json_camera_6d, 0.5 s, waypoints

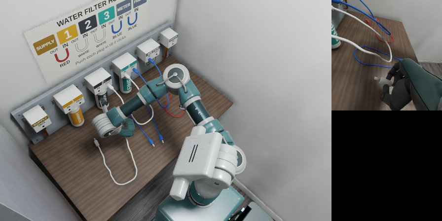R -200 83 1166, -32 30 90, 91 -16 37, 2, tips 17 34 106, 18 58 108, 7 43 63, -9 41 57, -21 41 52. Base. Camera 1916, 9 -55 -83
{"arm": {"position": [-0.200, 0.083, 1.166], "rotation": [-0.259, -0.941, 0.219, 0.913, -0.164, 0.374], "gripper": 0.002, "thumb": [0.017, 0.034, 0.106], "index": [0.018, 0.058, 0.108], "middle": [0.007, 0.043, 0.063], "ring": [-0.009, 0.041, 0.057], "little": [-0.021, 0.041, 0.052]}, "base": [0.000, 0.000, 0.000]}

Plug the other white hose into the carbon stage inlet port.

{"arm": {"position": [-0.241, -0.012, 1.156], "rotation": [-0.485, -0.862, 0.146, 0.749, -0.324, 0.578], "gripper": 0.000, "thumb": [0.020, 0.042, 0.102], "index": [0.020, 0.049, 0.103], "middle": [0.007, 0.044, 0.063], "ring": [-0.011, 0.043, 0.055], "little": [-0.021, 0.041, 0.051]}, "base": [0.000, 0.000, 0.001]}
